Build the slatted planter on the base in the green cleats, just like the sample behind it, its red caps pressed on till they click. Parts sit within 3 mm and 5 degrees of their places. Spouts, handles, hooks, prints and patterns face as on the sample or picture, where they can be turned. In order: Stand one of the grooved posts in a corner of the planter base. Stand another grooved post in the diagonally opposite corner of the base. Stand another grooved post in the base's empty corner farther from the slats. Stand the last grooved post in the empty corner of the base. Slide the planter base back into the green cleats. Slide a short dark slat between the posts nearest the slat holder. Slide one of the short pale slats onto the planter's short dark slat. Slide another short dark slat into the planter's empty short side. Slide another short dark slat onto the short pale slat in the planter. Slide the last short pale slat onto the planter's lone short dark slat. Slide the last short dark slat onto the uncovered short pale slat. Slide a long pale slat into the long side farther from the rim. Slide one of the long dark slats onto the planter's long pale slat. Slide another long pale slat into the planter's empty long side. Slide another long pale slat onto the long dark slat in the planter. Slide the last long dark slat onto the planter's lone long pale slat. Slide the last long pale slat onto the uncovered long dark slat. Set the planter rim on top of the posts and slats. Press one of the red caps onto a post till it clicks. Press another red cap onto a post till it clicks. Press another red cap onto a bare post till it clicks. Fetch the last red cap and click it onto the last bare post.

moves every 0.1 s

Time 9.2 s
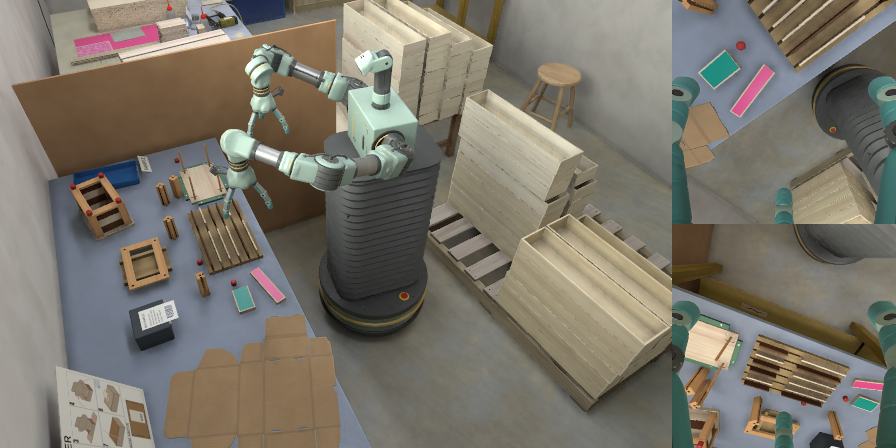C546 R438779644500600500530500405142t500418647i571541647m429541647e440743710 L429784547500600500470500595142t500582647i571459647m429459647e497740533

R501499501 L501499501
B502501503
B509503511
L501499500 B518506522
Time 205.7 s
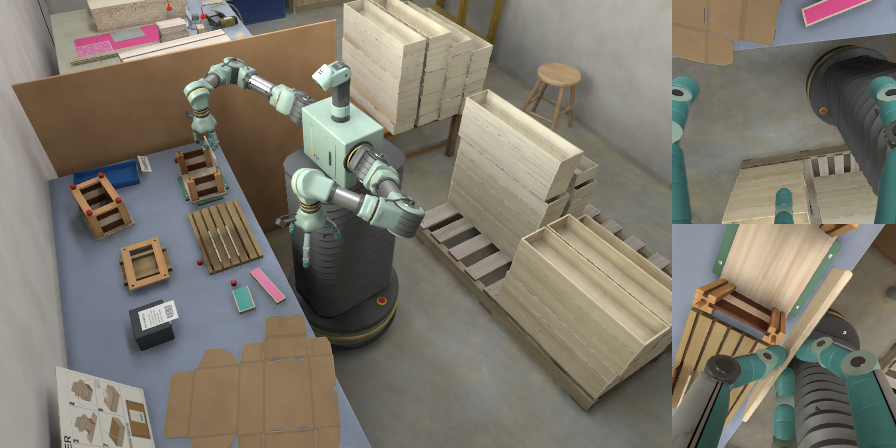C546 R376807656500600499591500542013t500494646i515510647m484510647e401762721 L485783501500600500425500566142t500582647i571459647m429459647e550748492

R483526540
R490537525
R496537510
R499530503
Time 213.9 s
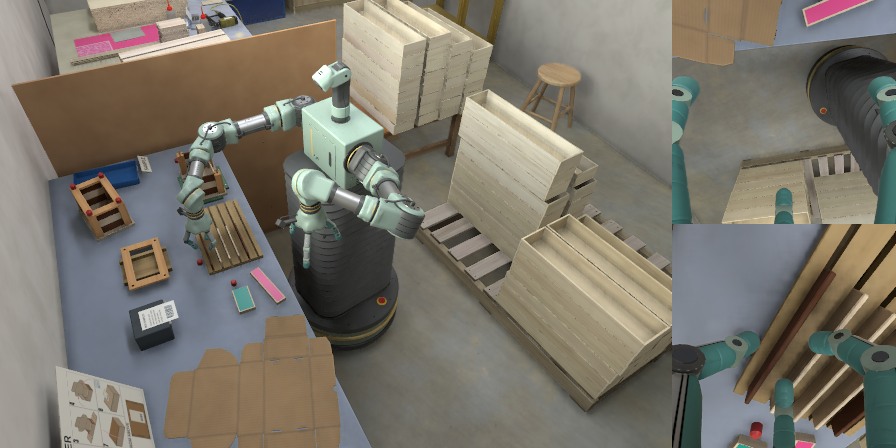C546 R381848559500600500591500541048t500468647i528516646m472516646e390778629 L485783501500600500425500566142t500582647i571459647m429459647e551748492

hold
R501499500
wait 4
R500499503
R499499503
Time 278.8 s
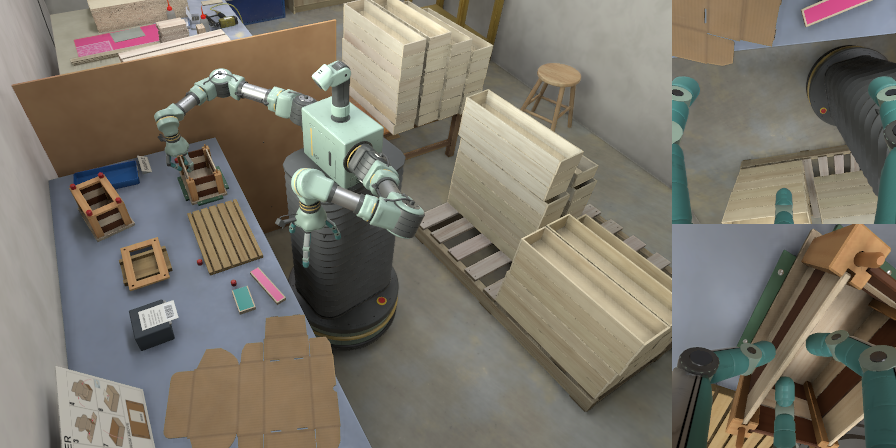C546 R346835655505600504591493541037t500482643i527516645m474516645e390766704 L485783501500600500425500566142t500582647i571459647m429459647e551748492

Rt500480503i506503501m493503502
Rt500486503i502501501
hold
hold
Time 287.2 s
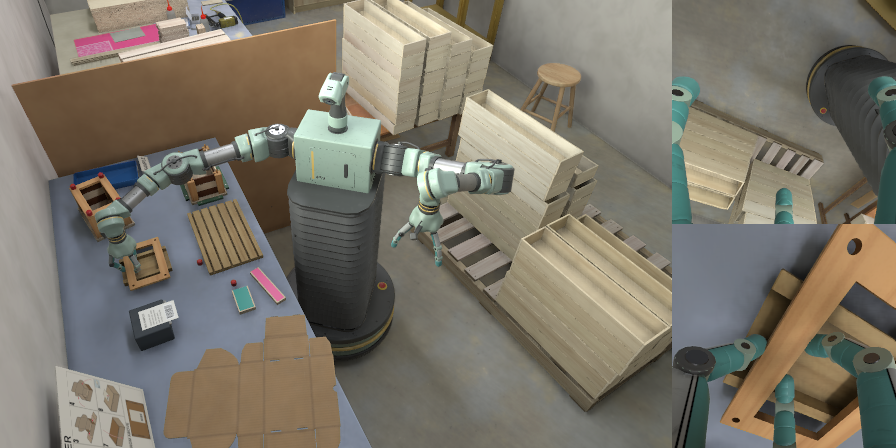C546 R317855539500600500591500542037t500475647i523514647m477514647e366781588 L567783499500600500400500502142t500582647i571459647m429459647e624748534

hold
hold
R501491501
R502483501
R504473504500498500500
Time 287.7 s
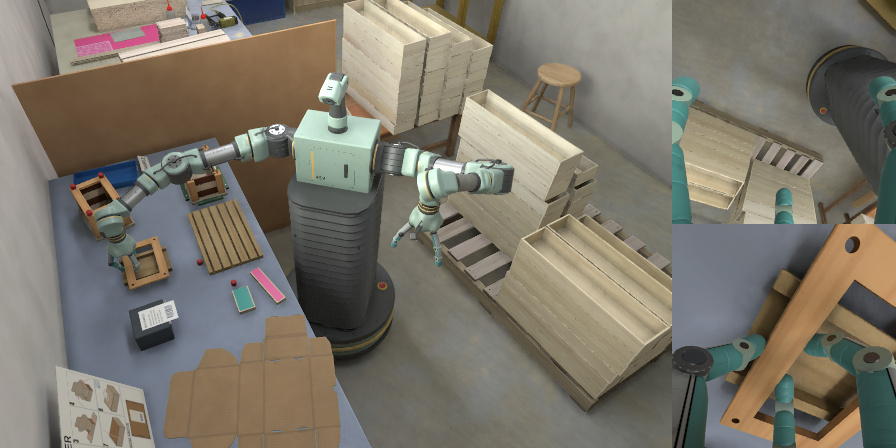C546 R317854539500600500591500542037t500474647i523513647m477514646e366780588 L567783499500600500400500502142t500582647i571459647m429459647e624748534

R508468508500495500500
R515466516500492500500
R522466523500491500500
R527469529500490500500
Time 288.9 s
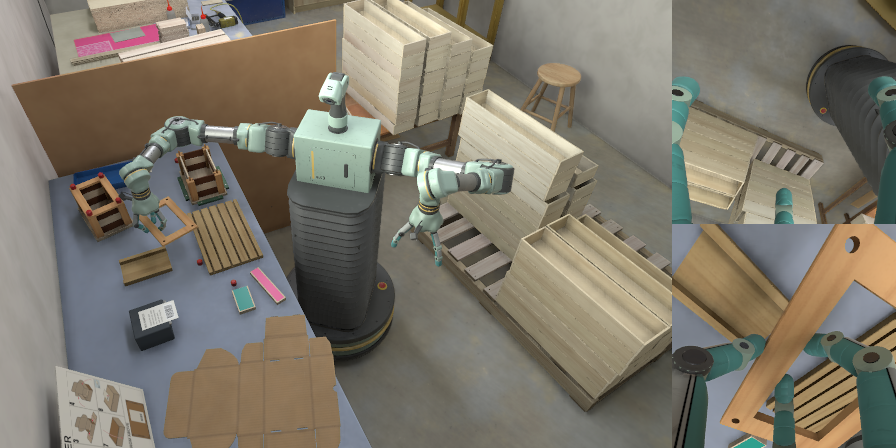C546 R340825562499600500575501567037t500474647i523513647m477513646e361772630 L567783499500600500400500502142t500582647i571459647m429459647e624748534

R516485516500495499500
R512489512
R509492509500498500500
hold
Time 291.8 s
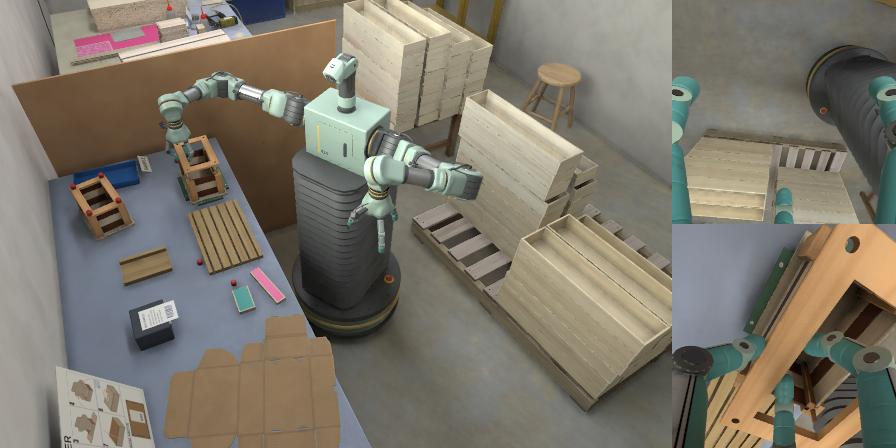C546 R349821655500600500591500541037t500474647i523513647m477513646e388773713 L533783515500600500407500536142t500582647i571459647m429459647e598748528

R501506500
R501508500500499500500 L502498502
R500506499
R500503499
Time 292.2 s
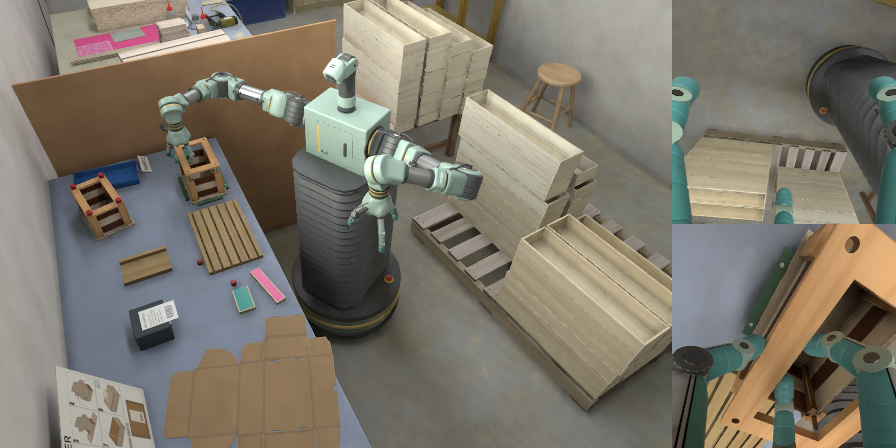C546 R349824655500600500591500542037t500474647i523513647m477513646e388774713 L534783515500600500407500536142t500582647i571459647m429459647e599748528

hold
hold
hold
R502502501500501501500
R502506501
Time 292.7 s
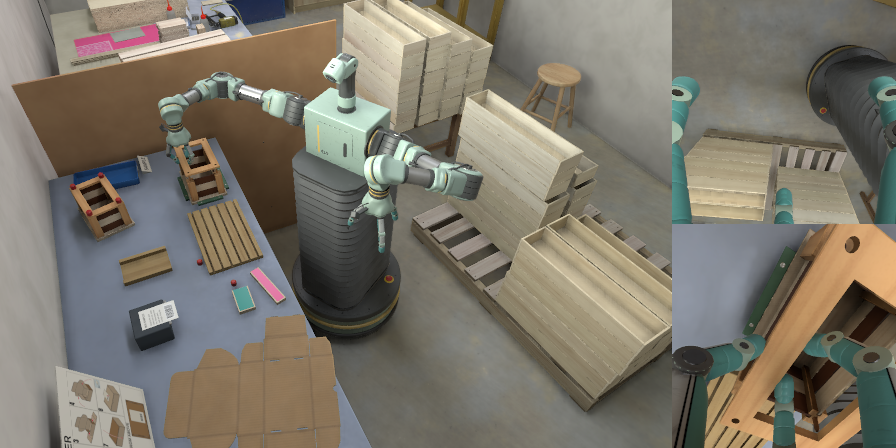C546 R349824655500600500591500542037t500474647i523513647m477513646e388774713 L534783515500600500407500536142t500582647i571459647m429459647e599748528

R502508501500501501500
R501507501
R501505501
R501505501
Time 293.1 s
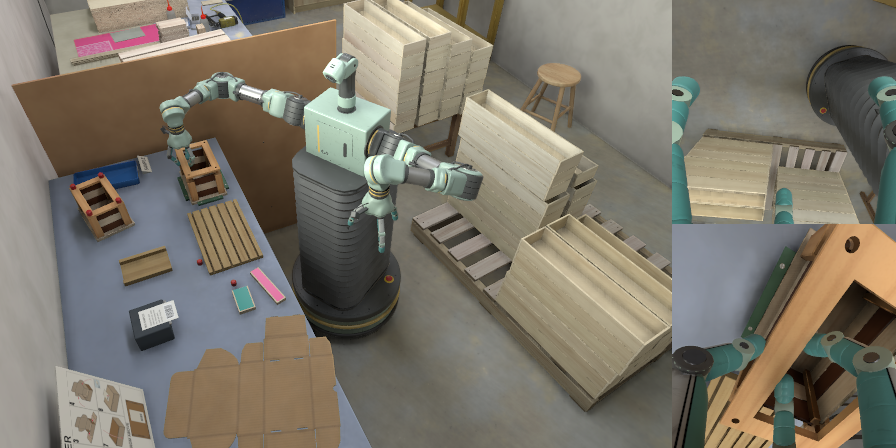C546 R349827655499600500591501541037t500474647i523513647m477513646e388774714 L534783515500600500407500536142t500582647i571459647m429459647e599748528

R501505501
R501506501
R501506501
R501506500
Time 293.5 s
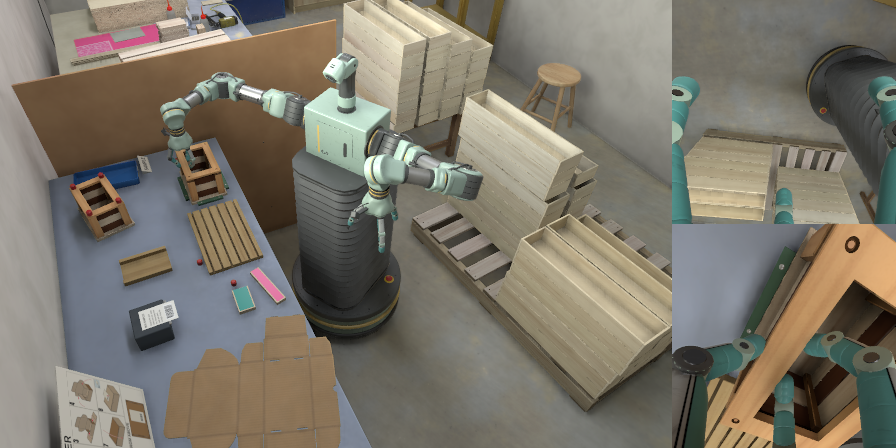C546 R349830655499600500591501541037t500474647i523513647m477513646e388775714 L534783515500600500407500536142t500582647i571459647m429459647e599748528

R501505500
R501505500
hold
hold
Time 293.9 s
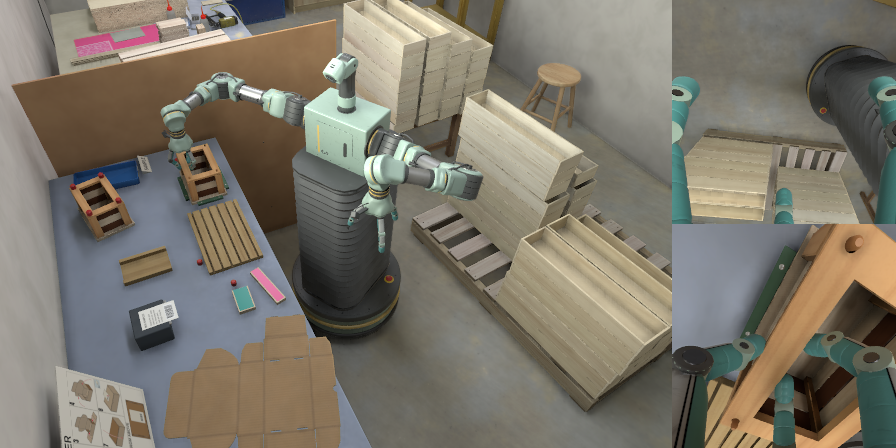C546 R349832655499600500591501541037t500474647i523513647m477513646e388775714 L534783515500600500407500536142t500582647i571459647m429459647e599748528

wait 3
R501499501
hold
hold
Rt500483499i512507500m488507500
Rt500484498i511506499m489506499
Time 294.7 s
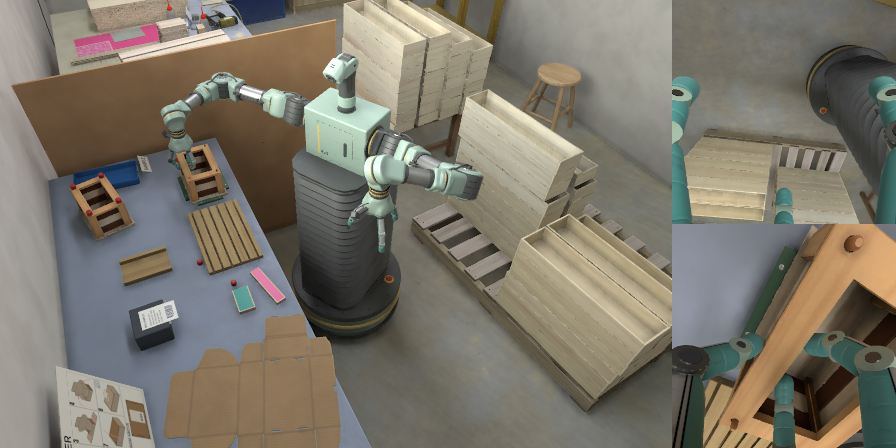C546 R349832655499600500591501541039t500472647i524513646m476514646e388775714 L534783515500600500407500536142t500582647i571459647m429459647e599748528

Rt500484498
Rt500494500i505503500m495503500
Rt500503501i500500501m500500501
Rt500506502i498499501m502499501
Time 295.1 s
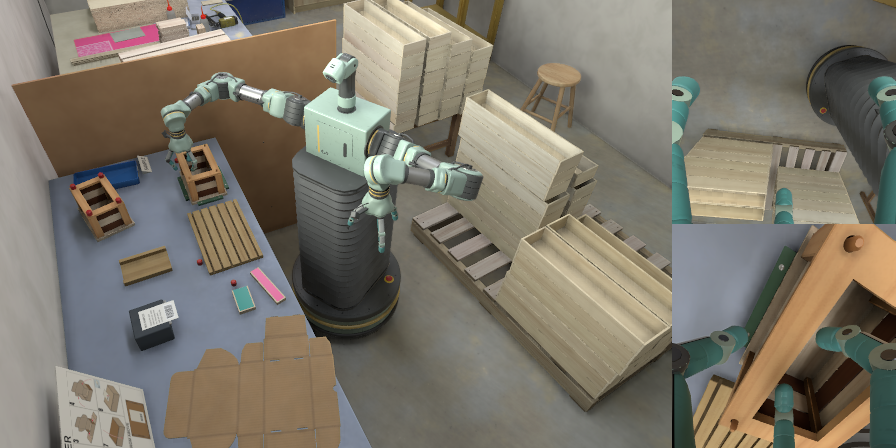C546 R349832655499600500591501541062t500459646i533519646m467519646e388775714 L534783515500600500407500536142t500582647i571459647m429459647e599748528

Rt500506501
hold
Ri499500500
Rt500501500
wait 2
R501489501
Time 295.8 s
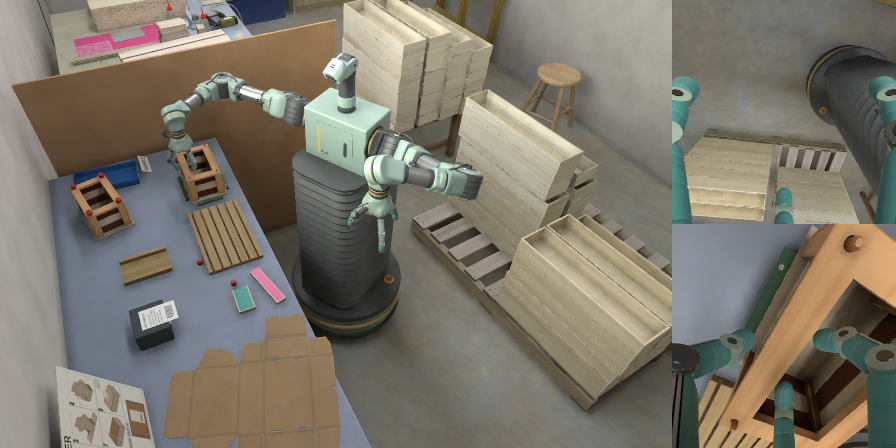C546 R349832655499600500591501541056t500464647i531518647m469518646e388775714 L534783515500600500407500536142t500582647i571459647m429459647e599748528

R500478501500501501500
R499466503500507501500
R498461506500514500500
R493465514500519500500
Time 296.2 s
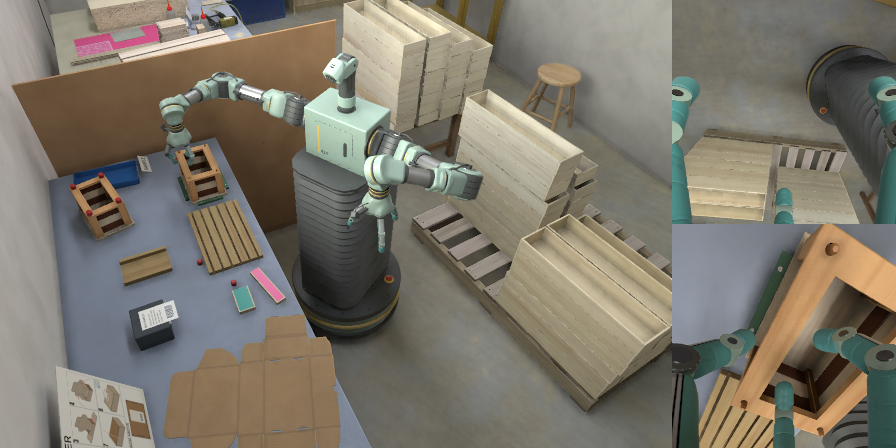C546 R348825656498600500593502537056t500464647i531518647m469518646e388774714 L534783515500600500407500536142t500582647i571459647m429459647e599748528

R488475522500522500500
R482489532500523500500
R478500539500523500500
R474507544500523500500
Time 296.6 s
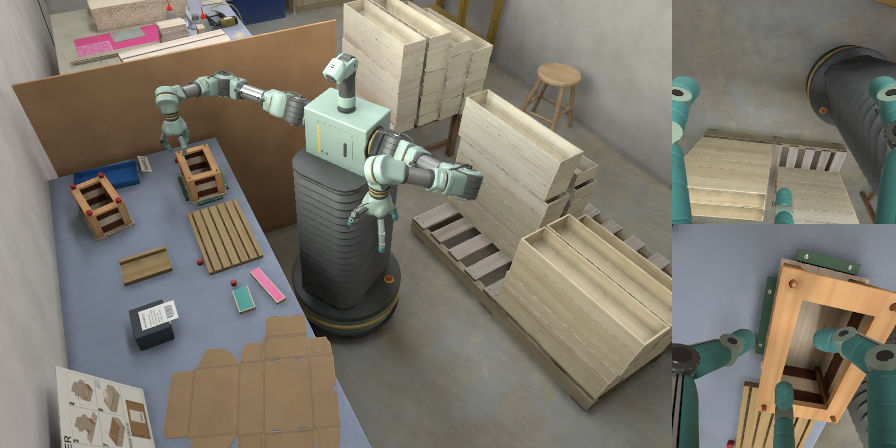C546 R343818665498600500600502509056t500464647i531518647m469518646e390775716 L534783515500600500407500536142t500582647i571459647m429459647e599748528

R473510547500523500500
R472511547500523500500
R473511547500523500500
R474513545500523500500
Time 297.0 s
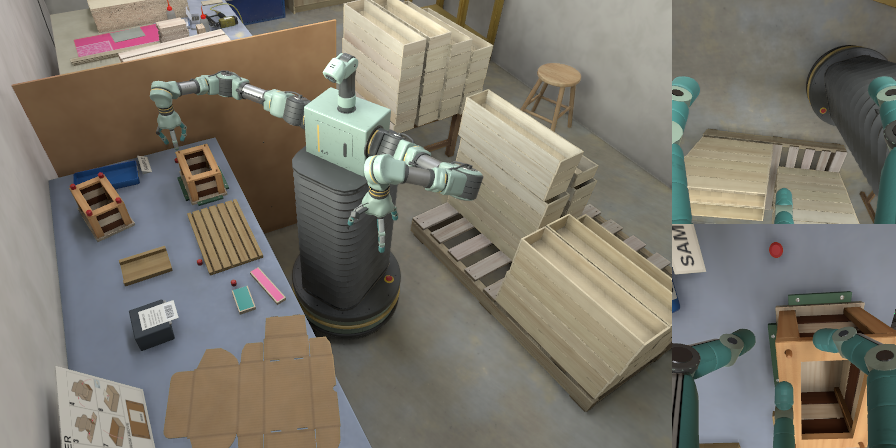C546 R333822681499600500598501482056t500464647i531518647m469518646e392776719 L534783515500600500407500536142t500582647i571459647m429459647e599748528

R475515543500523500500
R479521537500523500500
R484526529500522500500
R489531520500522500500
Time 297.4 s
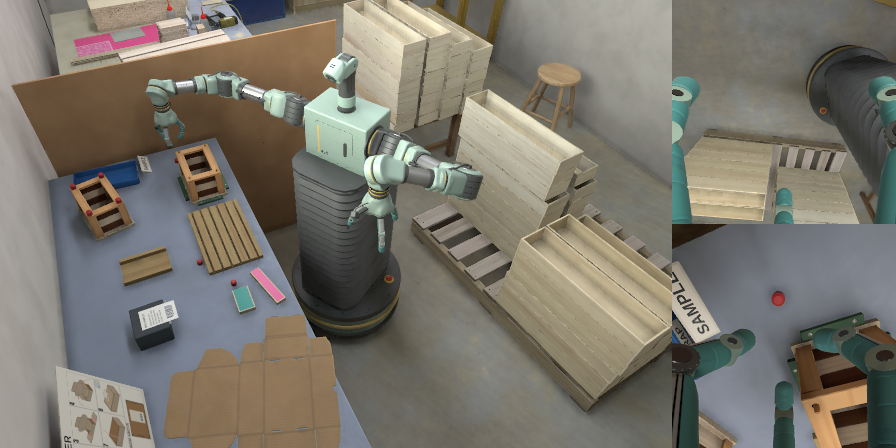C546 R326829695500600500590500455056t500464647i531518647m469518646e392776719 L534783515500600500407500536142t500582647i571459647m429459647e599748528

R493534514500522501500
R496537508500522501500
R499539505500521500500
R500534502500518500500
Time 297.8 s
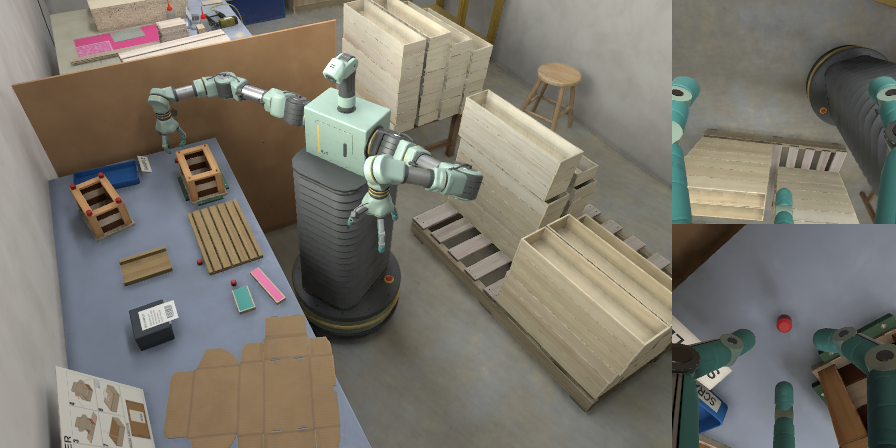C546 R323842698500600500575500434056t500464647i531518647m469518646e391777718 L534783515500600500407500536142t500582647i571459647m429459647e599748528

R501527501500513500500
R501519500500508501500
R502512500
R501506500
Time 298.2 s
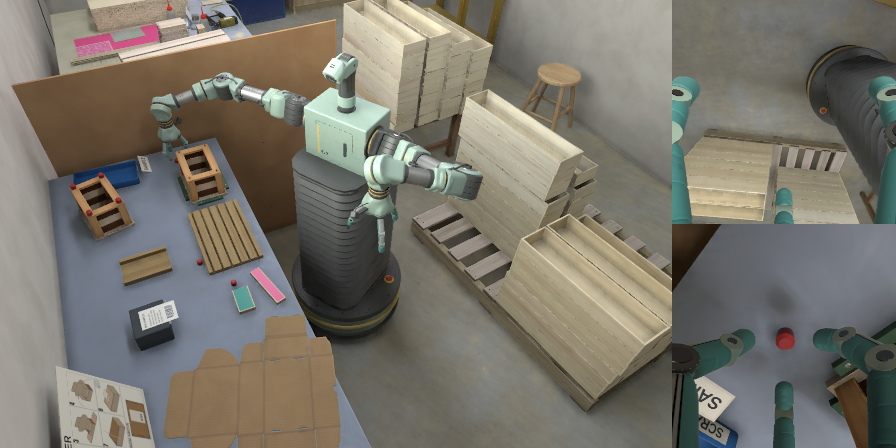C546 R323850699500600500566500425056t500464647i531518647m469518646e390778717 L533783515500600500407500536142t500582647i571459647m429459647e599748528

hold
hold
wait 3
R502497500
hold
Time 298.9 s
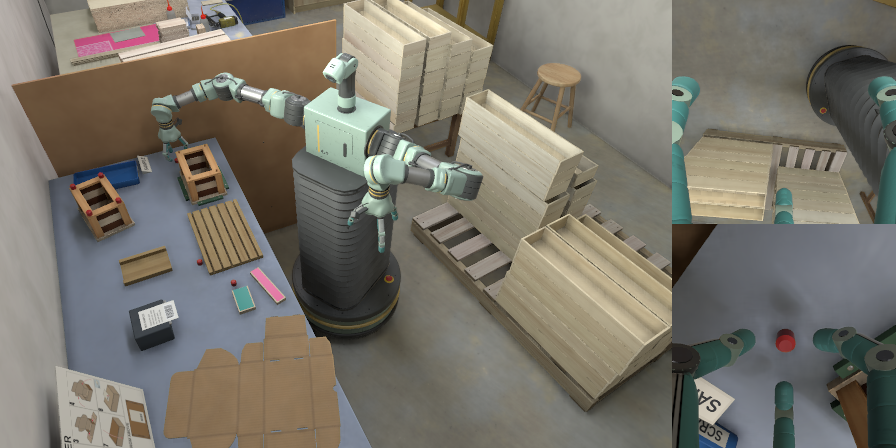C546 R323852699500600500566500425056t500464647i531518647m469518646e390778717 L534783515500600500407500536142t500582647i571459647m429459647e599748528

hold
R502498500
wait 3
Rt500511500i490494500m510494500
hold
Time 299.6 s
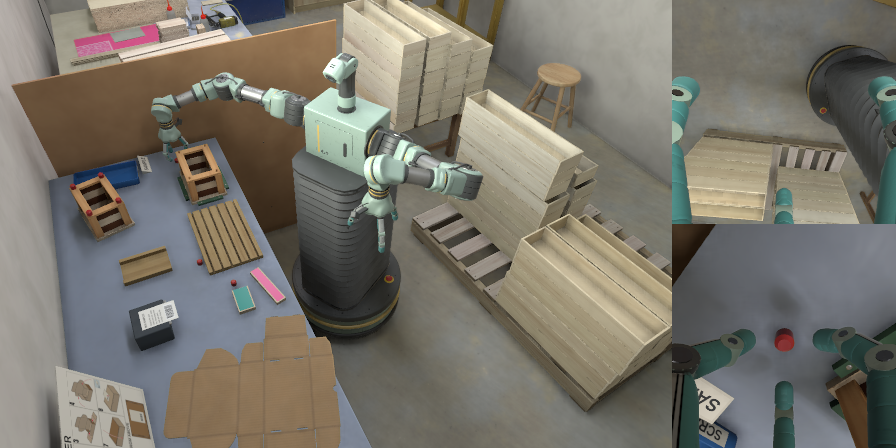C546 R323852698500600500566500425052t500466647i530517647m470517647e390778717 L534783515500600500407500536142t500582647i571459647m429459647e599748528

hold
hold
hold
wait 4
R501502500
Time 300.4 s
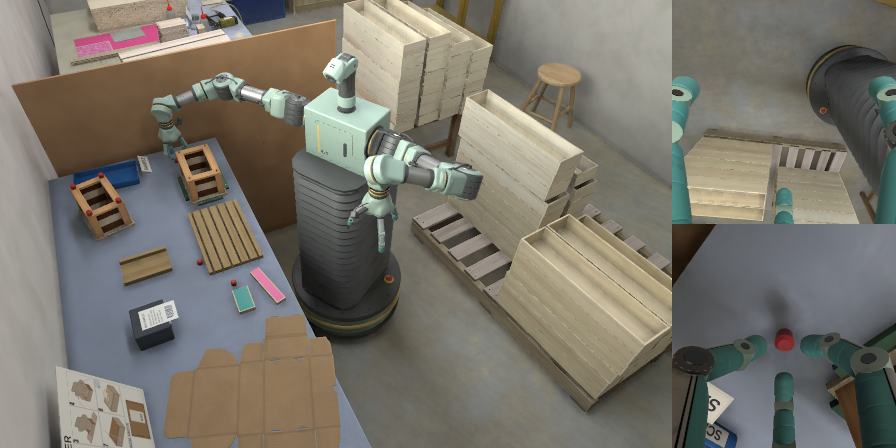C546 R323852698500600500566500425033t500475647i521512647m479512646e390778717 L534783515500600500407500536142t500582647i571459647m429459647e599748528

R501506500
R501512500
R501515500
R501514500
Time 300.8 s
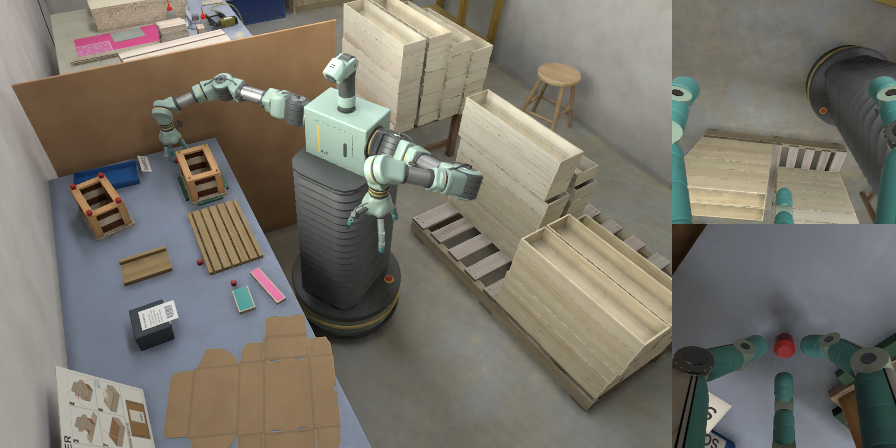C546 R323855698500600500566500425033t500475647i521512647m479512646e389778716 L534783515500600500407500536142t500582647i571459647m429459647e599748528

R502510501
R502504500500500500500
hold
hold
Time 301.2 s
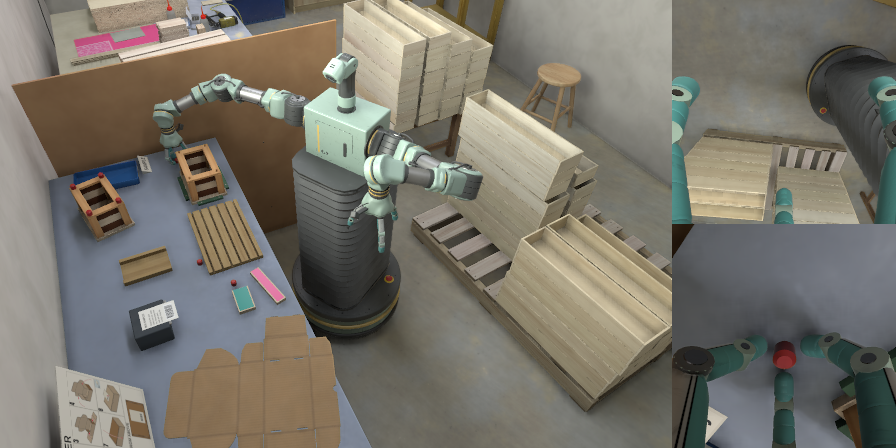C546 R323858698500600500566500425033t500475647i521512647m479512646e389778715 L534783515500600500407500536142t500582647i571459647m429459647e599748528

hold
Rt500508500i494496500m506496500
hold
Rt500506500
Ri497499500
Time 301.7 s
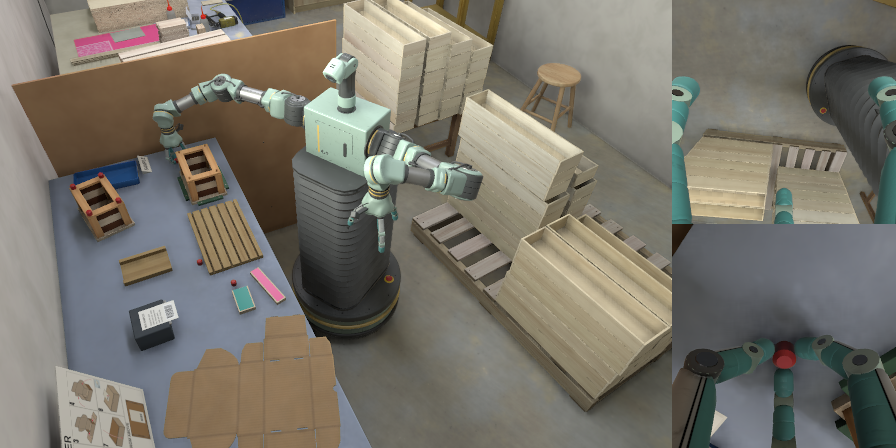C546 R323858698500600500566500425021t500482647i516509647m484509647e389778715 L534783515500600500407500536142t500582647i571459647m429459647e599748528

hold
Rm501500500
hold
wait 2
R501488501500502500500i499499499
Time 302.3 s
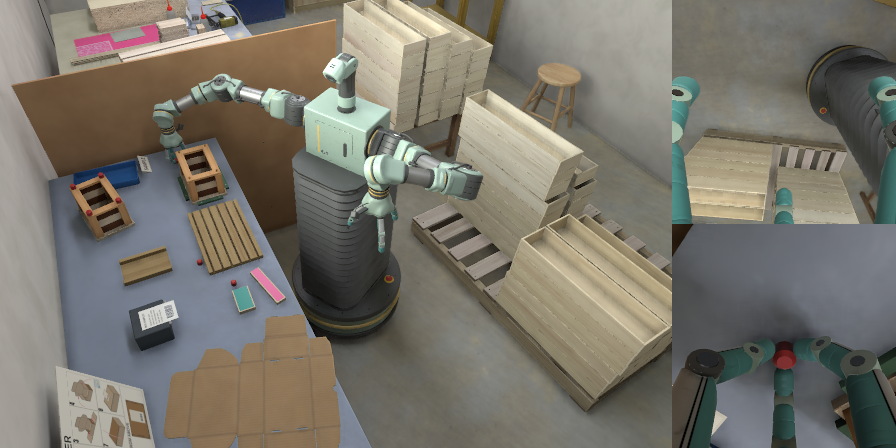C546 R323858698500600500566500425020t500482647i516509647m485509647e389778715 L534783515500600500407500536142t500582647i571459647m429459647e599748528

R501477501500506500500i498499499
R501465500500513500500m501500500
R502460500500519500500i498499499m502500500
R502459499500523500500
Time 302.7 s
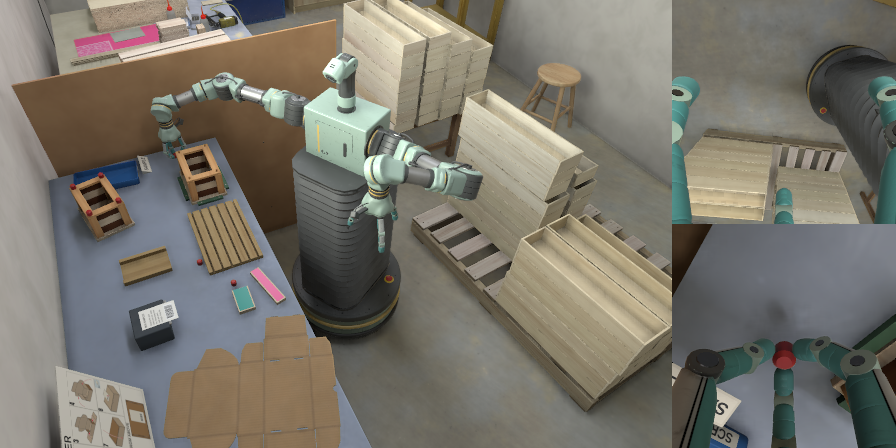C546 R323849698500600500557500418019t500482647i515508646m485509647e390777717 L534783515500600500407500536142t500582647i571459647m429459647e599748528

R502460499500524500500m503500499
R503464497500524500500i498500499
R504466495500524500500m503499499
R508467490500523500500i498501500m502499499
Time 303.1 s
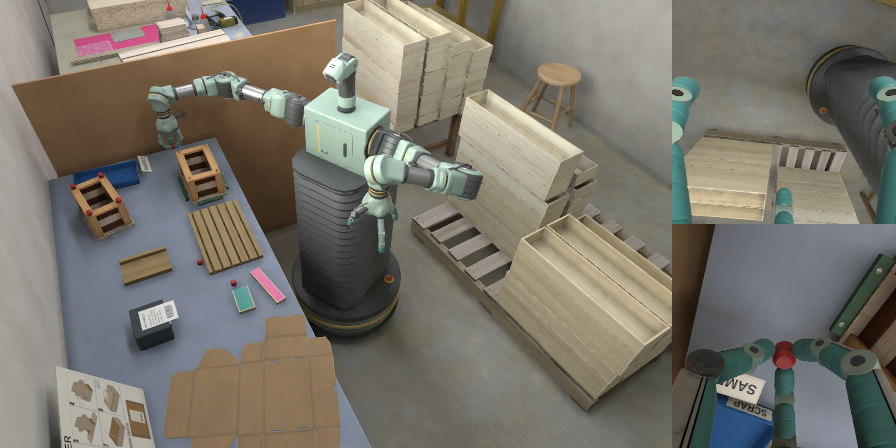C546 R324838698500600500534500406019t500482647i515508646m485509647e391777719 L534783515500600500407500536142t500582647i571459647m429459647e599748528

R511466485500523500500
R517470477500523500500
R520476471500524500500
R522481468500524499500
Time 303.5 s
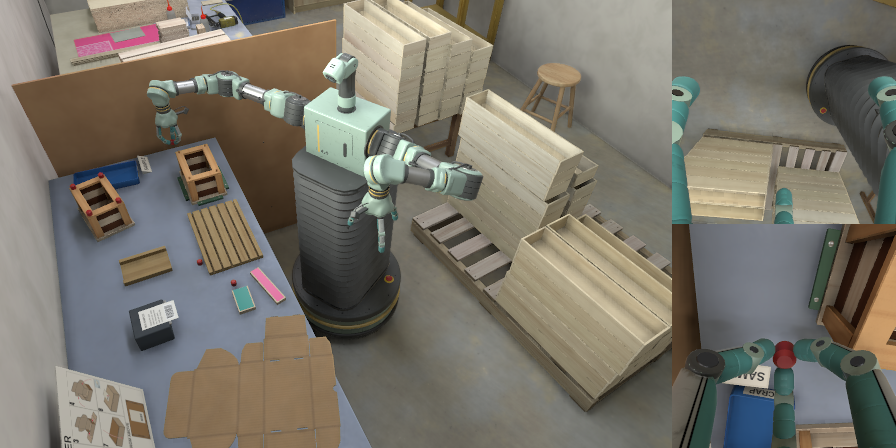C546 R327828692500600500507500400019t500482647i515509647m486508647e392776720 L534783515500600500407500536142t500582647i571459647m429459647e599748528

R523483467500524499500
R522484467500524499500
R521487469500523500500
R516494477500520500500
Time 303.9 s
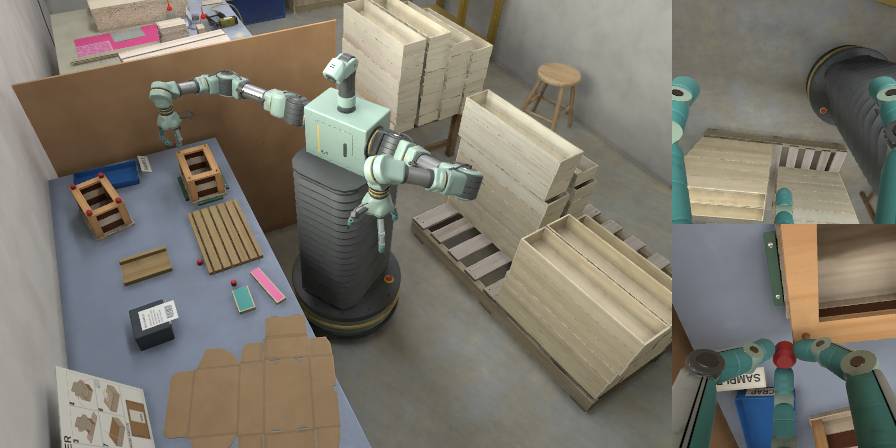C546 R335822679500600500475500403019t500482647i515509647m486508647e392775719 L534783515500600500407500536142t500582647i571459647m429459647e599748528

R511501487500515500500
R505504495499509500500
R502502499
hold
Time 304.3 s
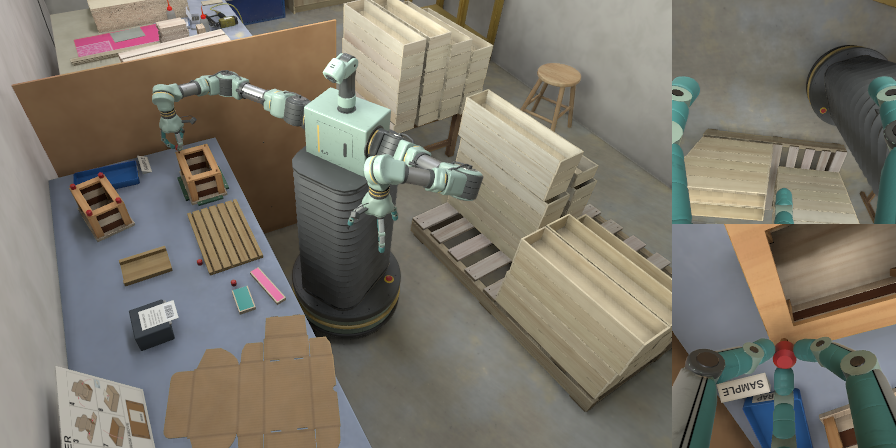C546 R337823675500600500462500408019t500482647i515509647m486508647e392776719 L534783515500600500407500536142t500582647i571459647m429459647e599748528

hold
hold
R501500500501500500500
R501503501
R501505501
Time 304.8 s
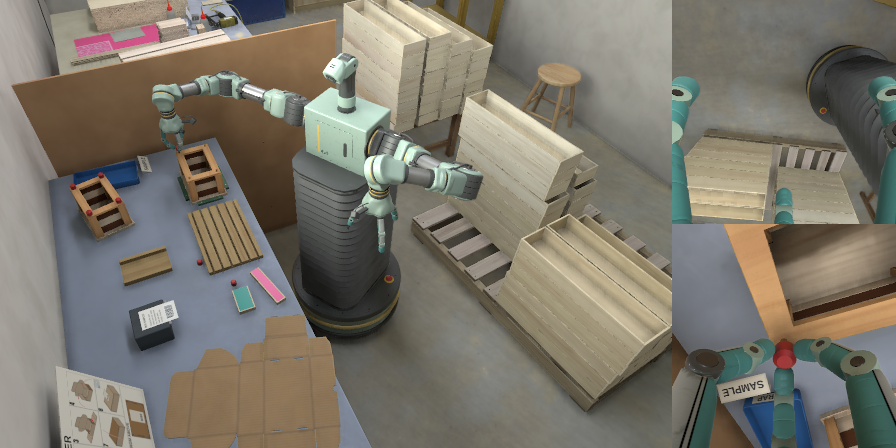C546 R337823675500600500462500408019t500482647i515509647m486508647e391776719 L534783515500600500407500536142t500582647i571459647m429459647e599748528

R501505501
R501505501
R501505500
R501506501
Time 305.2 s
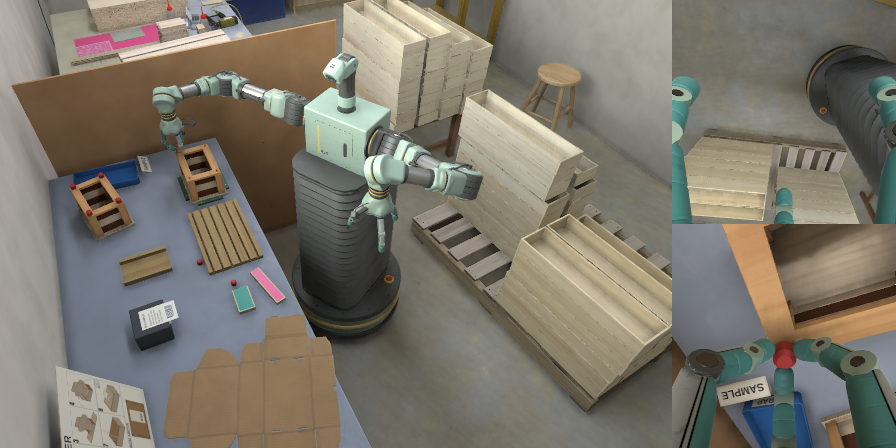C546 R337826676500600501462501408019t500482647i515509647m486508647e392776719 L534783515500600500407500536142t500582647i571459647m429459647e599748528

R501505500
hold
R502500500
hold
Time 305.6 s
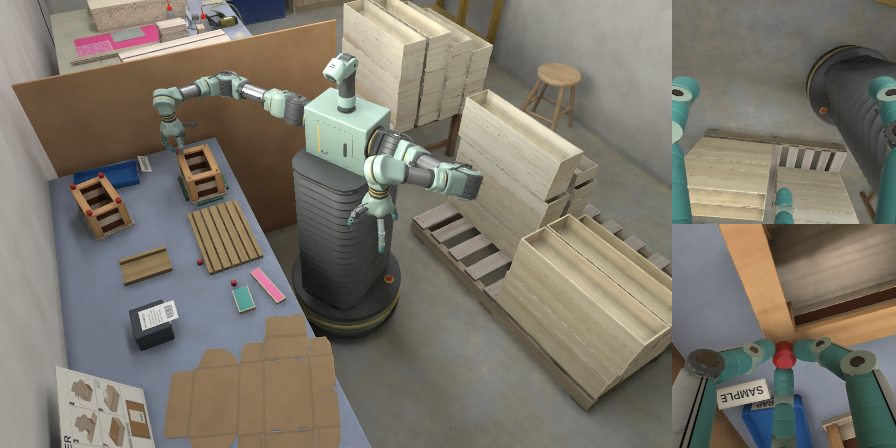C546 R337827676500600501462501408019t500482647i515509647m486508646e392776719 L534783515500600500407500536142t500582647i571459647m429459647e599748528

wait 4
R501499501
hold
hold
Rt500491500i510506500m490506500
Ri509505499m492505499
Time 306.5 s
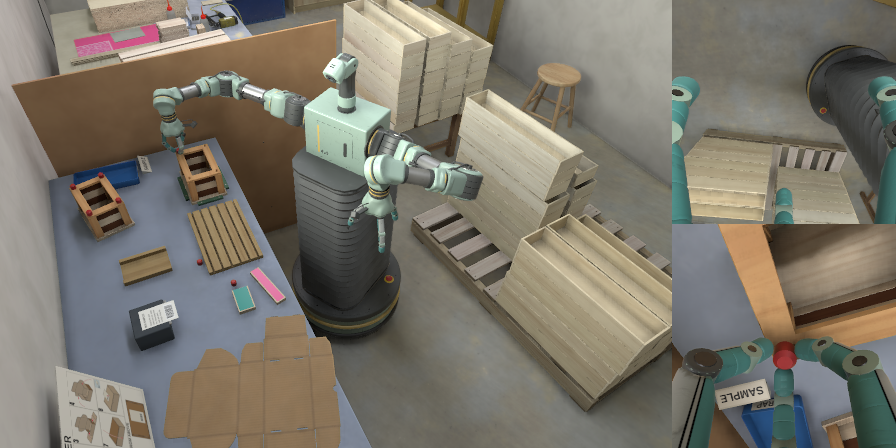C546 R337828676500600501462501408027t500478647i518512647m482510646e392776719 L534783515500600500407500536142t500582647i571459647m429459647e599748528

Ri509505498m492505498
Ri504502500m495503500
Ri501500501m498501501
hold
hold
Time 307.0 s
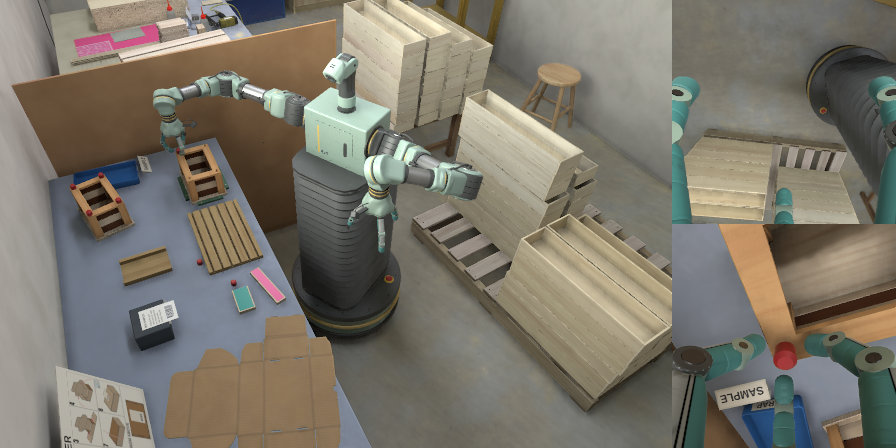C546 R337828676500600501462501408039t500474647i524514647m476514646e392776719 L534783515500600500407500536142t500582647i571459647m429459647e599748528

Ri499499500
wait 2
R501491500t500506500i496497500m504498501
R501485500
R501483500t500506500i496497500m504498500
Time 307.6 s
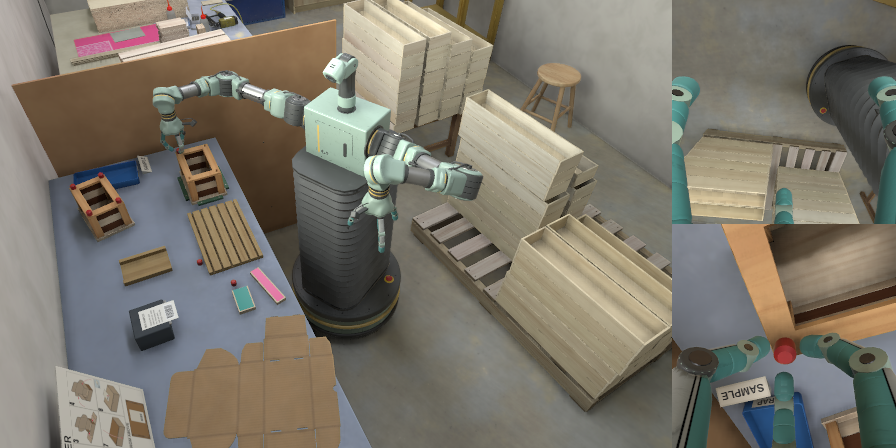C546 R337826676500600500462501408031t500478647i521512647m479512647e392776719 L534783515500600500407500536142t500582647i571459647m429459647e599748528

R502488500t500506500i495497500m505497500
R502493500t500506500i495497500m505497500
R501495500t500506500i495497500m505497500
Rt500506500i495497500m505497500
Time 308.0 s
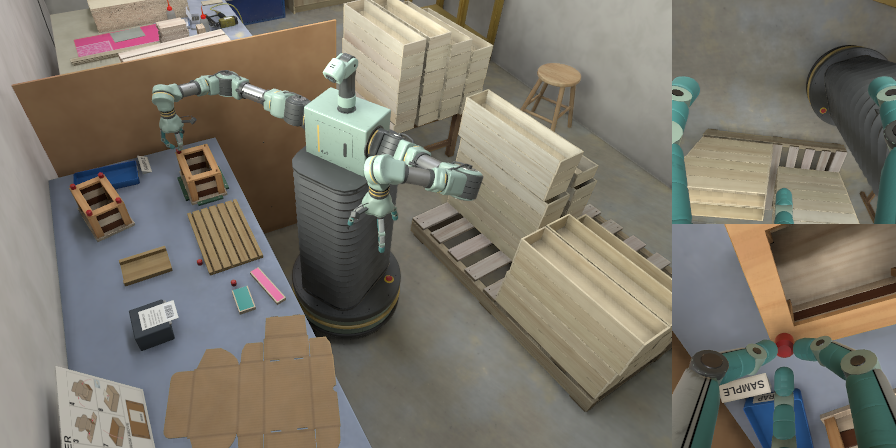C546 R337823676500600500462501408017t500486647i515508647m484509647e391775719 L534783515500600500407500536142t500582647i571459647m429459647e599748528

R501498501t500506500i495497500m505497500
R501500501t500506500i495497500m505497500
R502501501t500506499i495497499m506497499
R501504500t500506499i495497499m506497499
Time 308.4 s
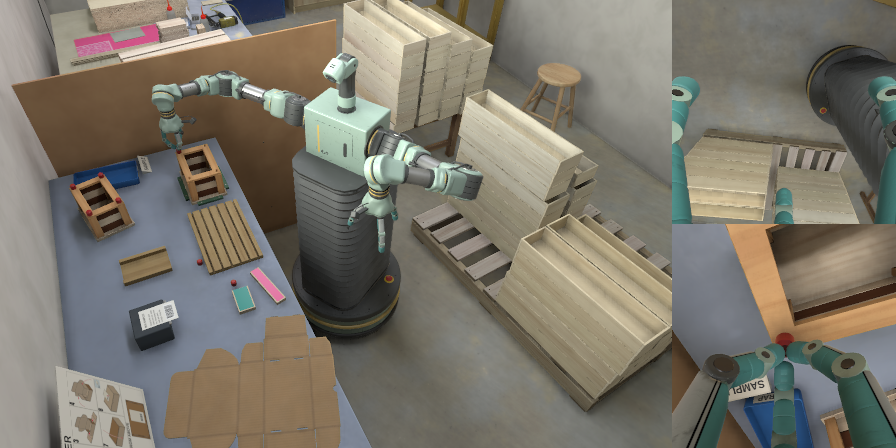C546 R337823676500600500462501408005t500492647i510506647m490506647e391775719 L534783515500600500407500536142t500582647i571459647m429459647e599748528

R501506500t500504500i495497500m505497500
R501508500i496498500m504497500
R502510501t500502499i498499499m502498499
R501514501t500506496i493496495m507495495
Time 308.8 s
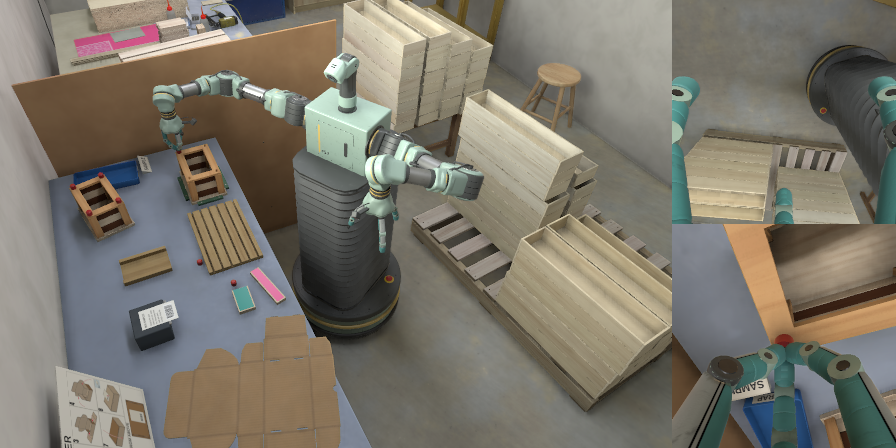C546 R337824675499600500462500408001t500494647i508505647m492505648e391775719 L534783515500600500407500536142t500582647i571459647m429459647e598748528

R501517501
R501517501500500499500
hold
hold
